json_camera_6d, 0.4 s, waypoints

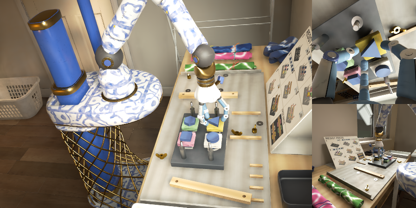R 197 52 1154, 17 83 53, 32 46 -82, 45, tips 0 -21 147, 40 24 147, -21 13 147. Base. Camera 830, -18 -79 -58
{"arm": {"position": [0.197, 0.052, 1.154], "rotation": [0.931, -0.314, 0.187, 0.323, 0.464, -0.825], "gripper": 0.045, "thumb": [0.000, -0.021, 0.147], "index": [0.040, 0.024, 0.147], "middle": [-0.021, 0.013, 0.147]}, "base": [0.000, 0.000, 0.000]}

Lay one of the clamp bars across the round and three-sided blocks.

{"arm": {"position": [0.192, -0.008, 1.158], "rotation": [0.958, -0.267, 0.105, 0.231, 0.500, -0.834], "gripper": 0.085, "thumb": [0.000, -0.044, 0.147], "index": [0.055, 0.032, 0.147], "middle": [-0.038, 0.022, 0.147]}, "base": [0.000, 0.000, 0.000]}
